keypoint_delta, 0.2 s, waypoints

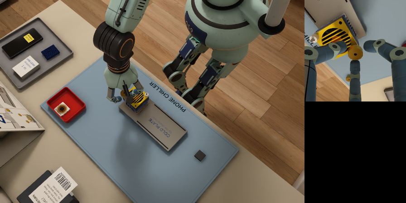R -93 774 430, 0 100 0, -98 0 21, 31, tips 0 -24 146, 21 12 147, -20 11 146. Base. Camera 888, -1 89 46, 100 1 0

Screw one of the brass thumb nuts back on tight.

R500500500494499524505499477t500500500i500500500m500500500 B500500500
